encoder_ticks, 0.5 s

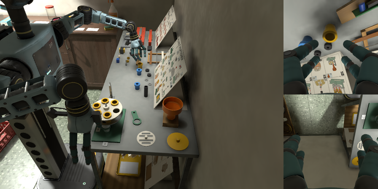R joints -15 106 30 106 -71 99 114, 404 -399 1148, 0 0 -100, 0 100 0, 112, tips 19 -66 131, 19 66 131, -19 66 131, -19 -66 131. L joints 106 81 -121 83 -74 58 57, 503 485 951, 30 -17 -94, 50 87 0, 46, tips 19 31 131, 19 -31 131, -19 -31 131, -19 31 131. Torso joints 740. Base. Camera 588 -749 1631, -5 77 -64, 100 6 0
1879,3258,2392,3250,1245,3177,3343,112,19,-66,131,19,66,131,-19,66,131,-19,-66,131,3257,2965,670,2997,1202,2707,2695,46,19,31,131,19,-31,131,-19,-31,131,-19,31,131,740,0,0,2048

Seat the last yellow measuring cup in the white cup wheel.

1878,3259,2392,3250,1245,3177,3343,112,19,-66,131,19,66,131,-19,66,131,-19,-66,131,3227,2941,661,2981,1216,2669,2693,46,18,31,131,19,-31,131,-19,-31,131,-19,31,131,740,0,0,2048
